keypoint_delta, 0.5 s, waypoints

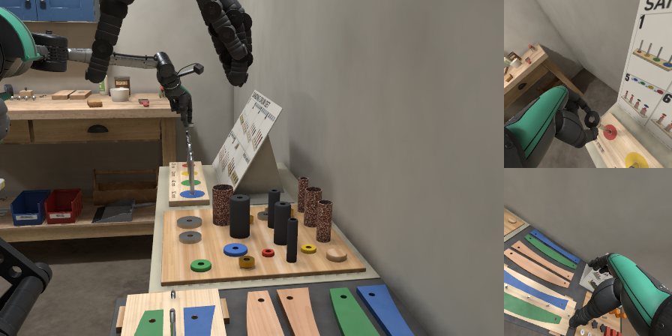R -73 31 418, 0 100 0, 99 0 12, 96, tips 15 -12 123, 21 106 124, 4 106 125, -13 107 122, -28 104 102. L -210 286 1564, 14 99 -1, -12 0 -99, 18, tips 14 -24 124, 16 -69 125, 6 -45 63, -10 -43 56, -22 -42 51. Base. Camera 445, 0 27 96, 100 -1 0

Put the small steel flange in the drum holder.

R500500500t500500500 L496510498504500519501499489t500495499i500505499m500500502r500500501l501501502 B500500500
